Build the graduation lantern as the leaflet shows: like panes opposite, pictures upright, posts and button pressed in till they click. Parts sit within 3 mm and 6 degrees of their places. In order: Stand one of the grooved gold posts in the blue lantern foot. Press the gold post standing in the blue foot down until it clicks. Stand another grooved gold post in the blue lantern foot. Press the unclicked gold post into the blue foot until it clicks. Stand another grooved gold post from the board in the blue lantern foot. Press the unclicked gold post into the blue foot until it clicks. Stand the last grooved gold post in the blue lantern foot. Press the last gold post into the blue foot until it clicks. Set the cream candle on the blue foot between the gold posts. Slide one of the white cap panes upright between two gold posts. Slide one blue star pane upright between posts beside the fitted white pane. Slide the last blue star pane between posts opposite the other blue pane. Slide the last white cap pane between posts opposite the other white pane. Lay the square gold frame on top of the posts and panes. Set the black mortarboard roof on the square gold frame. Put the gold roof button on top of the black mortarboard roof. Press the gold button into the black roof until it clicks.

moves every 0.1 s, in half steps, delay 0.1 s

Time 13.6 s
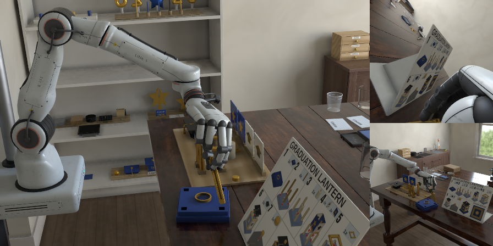C521 R515648560493590456560469426009t522550676i534580678m508581678r486561580l469559572e402555608

R494512502t501511497
R497506500
R498504501t500510498i499495499
R496504501t500510497
R493502503
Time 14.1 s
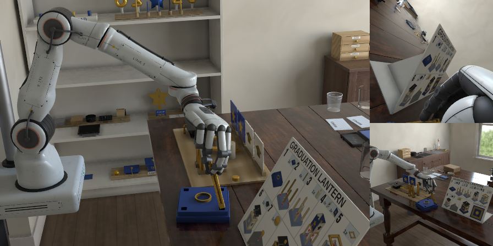C521 R514652560494589455562468428009t522550677i534580678m508581678r486561580l469559572e402555608

R492502506
R491502508
R497500500504500505500
R510494487513500513500
R521494475521500519500t501511497
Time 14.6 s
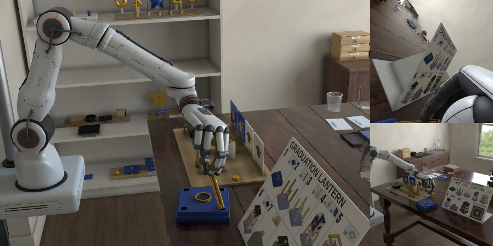C521 R513652561492590457563471428009t522550676i534580678m508581678r486561580l469559572e403555608

R524494473522500521500t501513496i499494498m500494497
R523496474521500519500t501514496m500493497
R523496474521500517500t501515495i499493497
R518500478517498512500
R510502487508498507500
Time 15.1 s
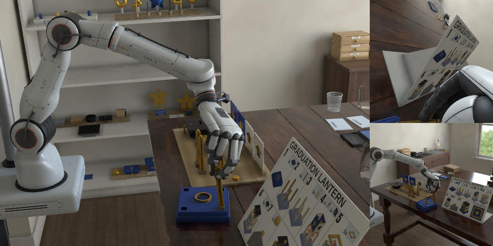C521 R519652555475594476566498424008t522550676i534579678m509581678r486561580l469559572e413560603

R502502496501500502500
Rt501512497i498495499m500494497
R497498500t501510497i499496499
hold
hold
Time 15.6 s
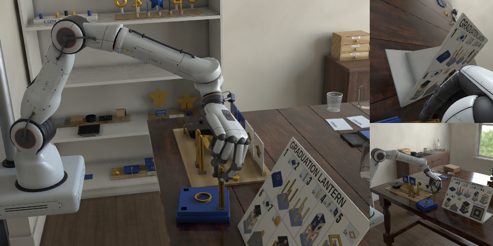C521 R520653554473594478566501425009t522550676i534579678m509581678r486561580l469559572e414560602

R497502500
R497506500t500508498i499497499m500496498
Rt500503500i500499500m500499500
Rt500499500i500501500m500501500
R498498501t500499500i500501500m500501500
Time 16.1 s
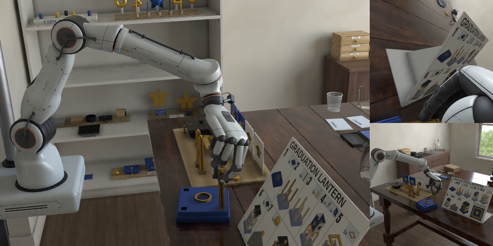C521 R520654554473594477566501425010t522549677i534580679m509582678r486561580l469559572e414560602

Rt500498500i500502500m500502500
Rt500498500i500503500m500502500
Rt500494500i500508500m500507500r500499502l500499502
Rt500493500i499510500m500508500r500498506
Rt500496500r500498505l501497507
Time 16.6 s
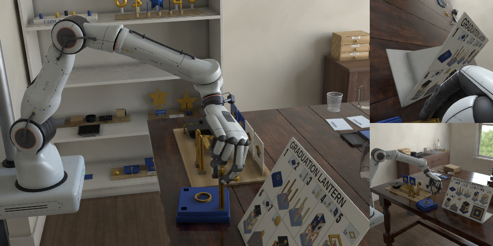C521 R520654554473594477566501425021t522544677i534586678m509587678r486560581l469559573e414560602

Ri500503500r500498510l501498505
Rl502497505
Rr500499507l501499506
hold
R497488500
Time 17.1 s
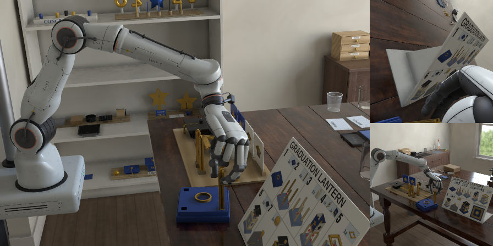C521 R520654554473594477566501425028t522542677i534591678m509592678r486557593l470555582e414560602

R497476500
R499456498l500500501
R500444497
R510450484
R519470472
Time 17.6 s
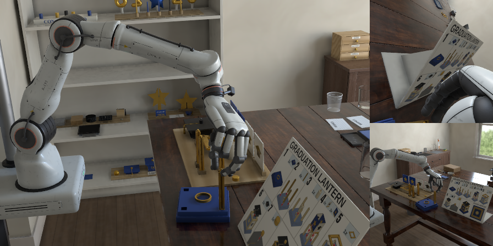C521 R520644553474594477566500425028t522542677i534591678m509592678r486557594l470555584e412560602

R519494472
R512504480
R504512489
R499516496
R496520498
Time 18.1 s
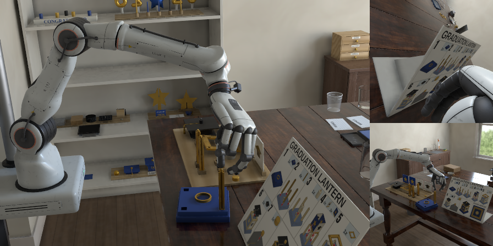C521 R524644548473594478566501425028t521542677i534591678m509592678r486557594l470555585e416562600

R494522499
R494528499
R493530498t504498501
R492530496t506497502
R492528496t508497502
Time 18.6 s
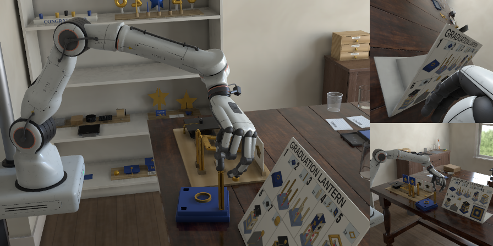C521 R524645548474594478566501425027t516543675i534591678m509592678r486557594l470555585e417562600

R495518497t510497502
R496506498t511498502
R499486498t512498501
R500466500
R501462502t506502500
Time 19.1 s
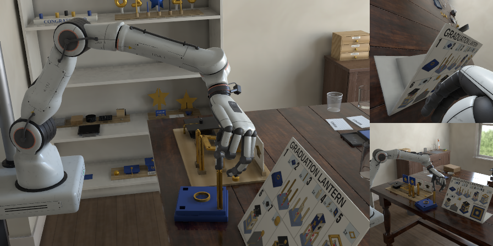C521 R524643548473594478566502425031t525539678i534591678m509592678r486557594l470555585e416562600

R498466501t498502500
Rt494502499
hold
R497498500
hold
